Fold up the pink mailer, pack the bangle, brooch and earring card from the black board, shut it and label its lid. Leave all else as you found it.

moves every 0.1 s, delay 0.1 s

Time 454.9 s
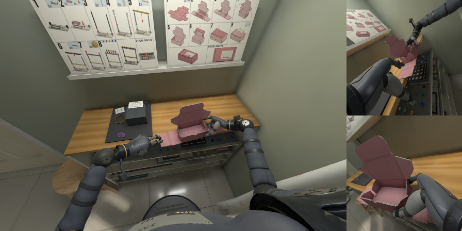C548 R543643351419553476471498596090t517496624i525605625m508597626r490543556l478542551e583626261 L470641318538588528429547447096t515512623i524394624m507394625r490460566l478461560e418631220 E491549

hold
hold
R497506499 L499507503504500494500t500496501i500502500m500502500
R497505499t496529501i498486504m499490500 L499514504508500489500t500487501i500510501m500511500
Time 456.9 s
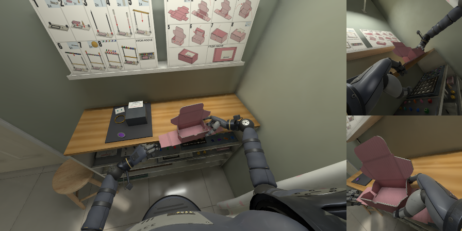C548 R542643351419553476471499596092t516495624i525606624m508597625r490543556l478542551e583626261 L471660321566557549454582466035t515478624i523429625m506429625r490460566l479461559e426632217 E491549

Ll500500501
hold
L506500503
L517498505r499500500e498500504
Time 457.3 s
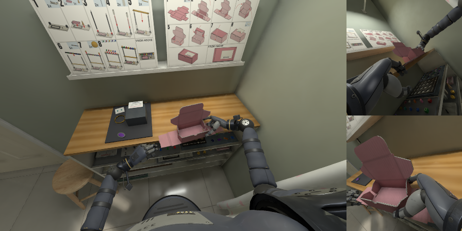C548 R542643351419553476471499596092t516495624i525606624m508597625r490543556l478542551e583626261 L472660322566557549454582466037t515479624i523428625m506427625r491460566l479461560e427632217 E491549

L521492506e495499503
L515483505e494499501
Rt500516502i497492503 L510477504
L507474504499501501500
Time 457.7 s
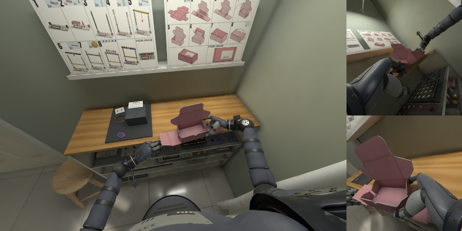C548 R542643351419553476471499596092t516495624i525606624m508598625r490543556l478542551e583626261 L479653324566557549454582466037t515479624i523428625m506428625r490460566l479461560e424632218 E491549

L507473506498502502500m500498501
Rm498495500 L508473507498503503500
Ri499493502 L507480506498503503500
L503491504
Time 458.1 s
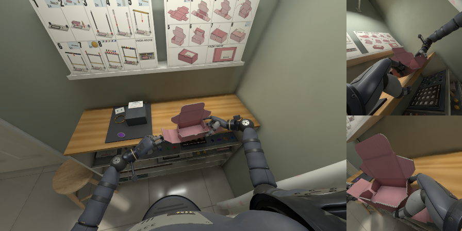C548 R542643351419553476471499596093t517494624i524605624m508599625r490543556l478542551e583626261 L482643326565561545450579466037t515479624i523427625m506427626r490460566l479461560e418631222 E491549

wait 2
Lm500498500
hold
Rt498516501i500493502 L501500501
hold
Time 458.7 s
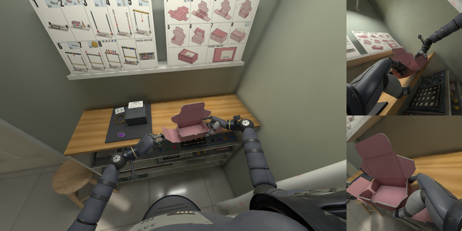C548 R542643351419553476471499596092t517495624i524605624m507599625r490543556l478542551e583626261 L482642326565561545449579466037t515479624i523427625m506427625r490460566l479461560e418631223 E491549

hold
L500501501
Rt497514502i499492503m499493501
hold
L501499502499501501500
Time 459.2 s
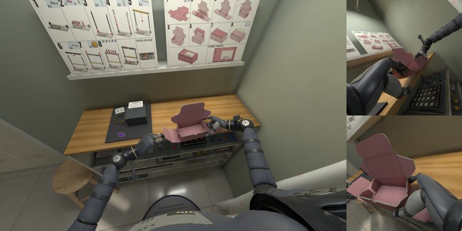C548 R542643351419553476471499596094t517495624i525607624m507599625r490543556l478542551e583626261 L482642326565561545449579466037t515479624i523427625m506427625r490460566l479461560e418631223 E491549

L507493505497503505500
L513486508495505508500
L516483509494506509500m500499500
R500504499 L518483509494506510500
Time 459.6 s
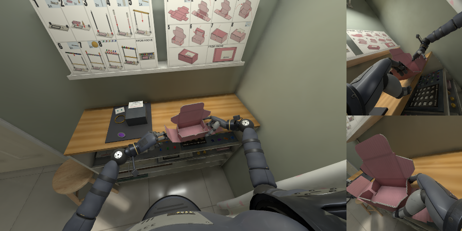C548 R542643351419553476471499596091t517496624i525606624m507599625r490543556l478542551e583626261 L487638328562570537440572465037t515479624i523427625m506427625r490460566l479461560e412629232 E491549

L519485510494507511500
L519487510494507510500
L520489510495508510500
L519490510495508510500
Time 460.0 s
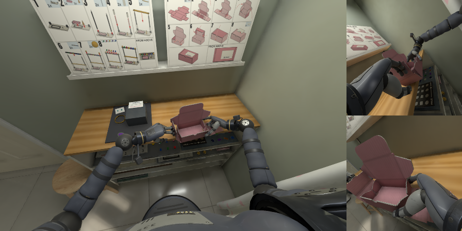C548 R542643351419553476471499596092t517496624i525606624m507599626r490543556l478542551e583626261 L495632332553581524426558467037t515479624i523427625m506427625r490460566l479461560e411625249 E491549

L512494507
L505498502499501502500
hold
L500500500
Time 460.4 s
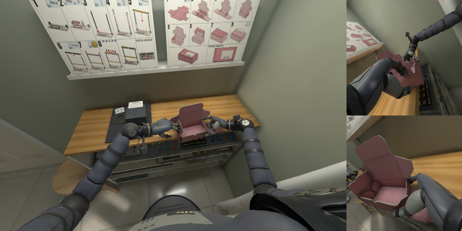C548 R542643350419553476471499596091t516496624i525606624m507599626r490543556l478542551e583626261 L498631333549585520421553468037t515479624i523428625m506427625r490460566l479461560e413624255 E491549

hold
L502500502500501500500
R499504499 L508497505500502500500
L515495509499503501500
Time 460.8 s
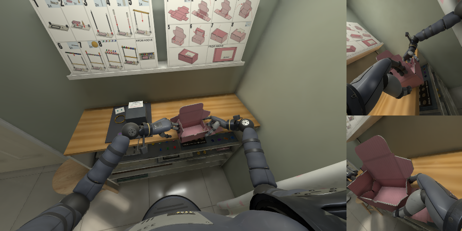C548 R542643351419553476471499596092t516496624i525606624m507599626r490543556l478542551e583626261 L499630334549585519421553469037t515479624i523428625m506427625r490460566l479461560e414624257 E491549

L519499510499505504500
L519505509498506506500i501497500
Rt498513501i498490503 L516512507498506507500i501495501
L512516505498504507500i501494501
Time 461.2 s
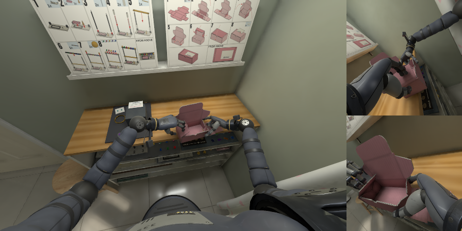C548 R542643351419553475471499596092t516496624i525606624m507599626r490543556l478542551e583626261 L507633338543589513414545476037t515479624i524428625m506427625r490460566l479461560e419621266 E491549

L507512503498502505500i501495501
Li500498500
Li500501500
Lm500498501
